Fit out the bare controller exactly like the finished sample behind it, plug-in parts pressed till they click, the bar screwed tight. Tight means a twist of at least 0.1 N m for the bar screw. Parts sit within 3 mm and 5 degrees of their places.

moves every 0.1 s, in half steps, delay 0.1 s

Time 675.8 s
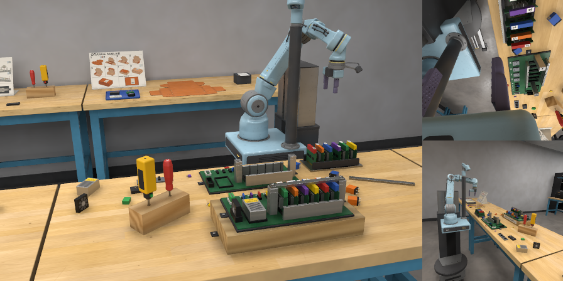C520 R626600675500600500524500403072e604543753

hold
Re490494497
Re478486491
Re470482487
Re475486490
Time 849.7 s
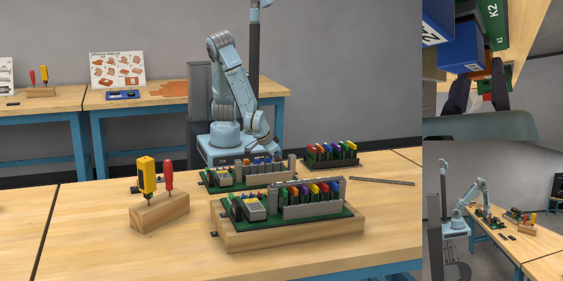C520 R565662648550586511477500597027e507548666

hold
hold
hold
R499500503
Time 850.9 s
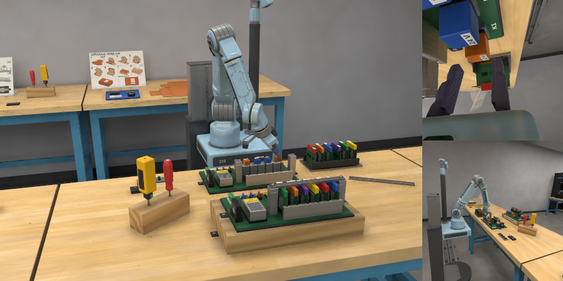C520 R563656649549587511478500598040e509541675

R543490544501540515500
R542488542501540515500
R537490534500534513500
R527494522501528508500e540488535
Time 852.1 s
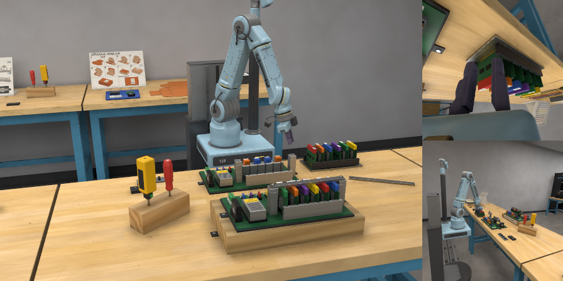C520 R583650666527595488542500591020e536533702

R532494508505528507500e537504527
R541492507505534509500e542508523
R548490504508538510500
R557488495510546511500
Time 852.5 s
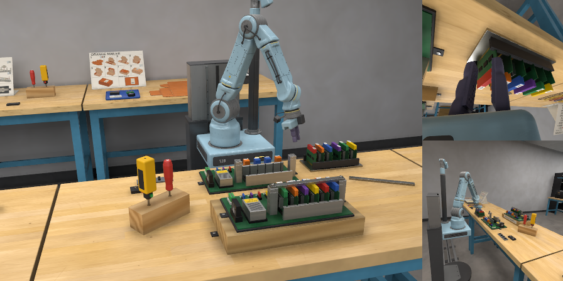C520 R590648667519597486559500580020e544534708

R570486488513554512500
R576488480514554510500
R574488476513552508500
R564488476513546506500
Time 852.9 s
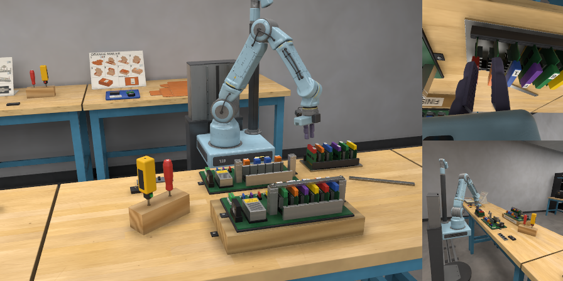C520 R605645665506599490585500553020e557539710

R556490478512538504500
R541494479510528503500
R529496486507520502500
R515498495
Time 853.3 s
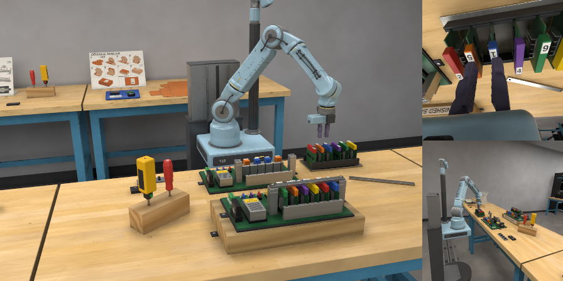C520 R616643661500600498596500527020e568546707

hold
R500500500500500500500
hold
R500504500
R498522501
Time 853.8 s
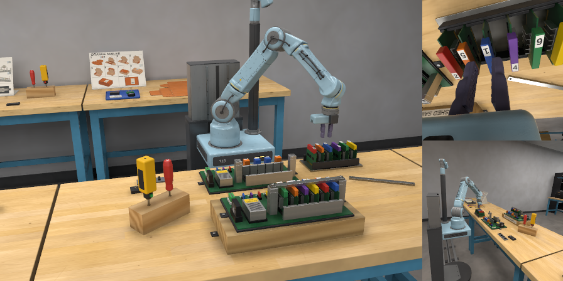C520 R619643659500600500598500521020e570547707

R498542501502498499500
R498548501
R498540501
R498524501
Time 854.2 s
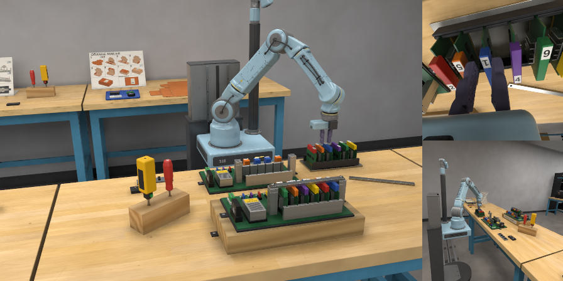C520 R618650659500600501598500522020e572550705

R496510499
hold
hold
hold
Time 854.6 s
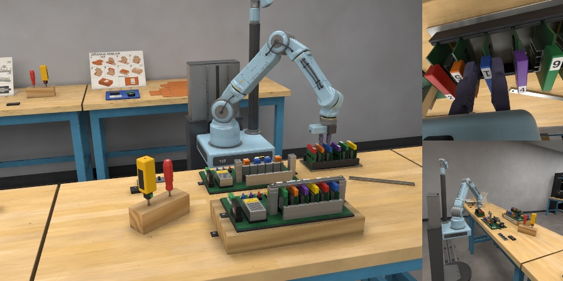C520 R618654660500600501598500522020e573551704

R500500500500500500480
hold
hold
hold
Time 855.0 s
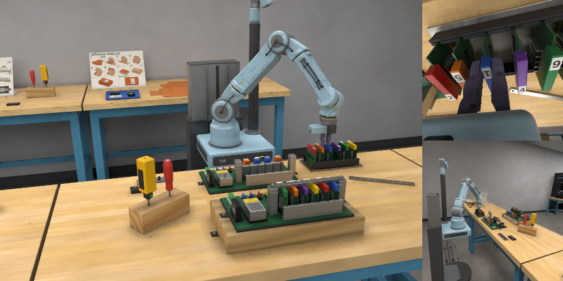C520 R618654660500600501598500522012e573551704

hold
hold
hold
hold
R500492500
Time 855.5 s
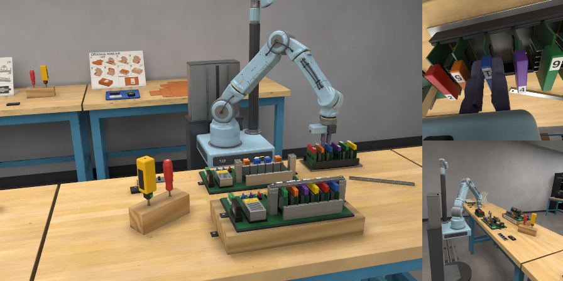C520 R618654660500600501598500522011e573551704

R500484500
R500472500
R500460500
R500444500
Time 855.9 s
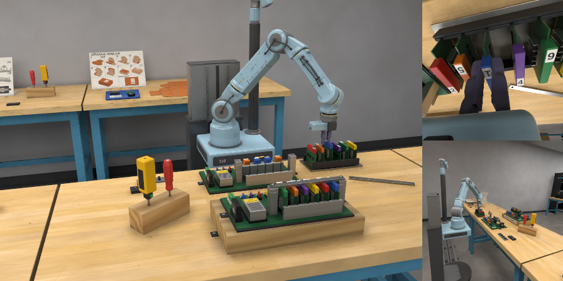C520 R618649660500600501598500522011e572549705

R500432500
R495428498
R491430493
R475448483
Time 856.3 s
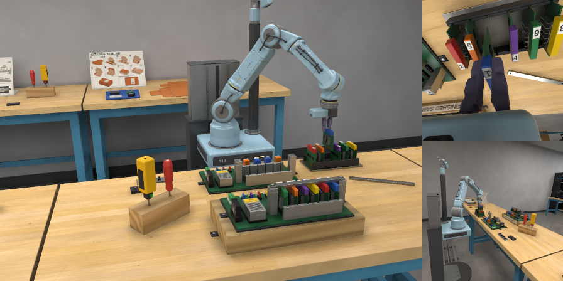C520 R617634659500600500598500522011e566544707

R458466472
R439478458
R423488449
R414496443
